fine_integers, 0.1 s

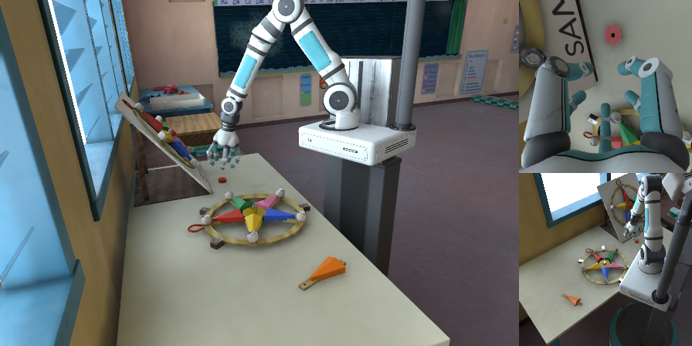R 335 -389 121, 15 -20 -97, -3 98 -20, 68, tips 0 -42 147, 40 -13 147, 25 34 147, -25 34 147, -40 -13 146. Base. Camera 1074 771 610, -58 -72 -37, -76 64 -5
33454,-38858,12080,-673,29829,-3027,6831,0,-4228,14663,3997,-1303,14658,2463,3422,14660,-2460,3408,14664,-4038,-1282,14649,0,0,0

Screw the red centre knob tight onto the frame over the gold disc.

31769,-43445,10492,-864,30327,-2693,6871,0,-4237,14661,4076,-1300,14664,2451,3411,14664,-2469,3475,14662,-4057,-1361,14645,-4,7,-1
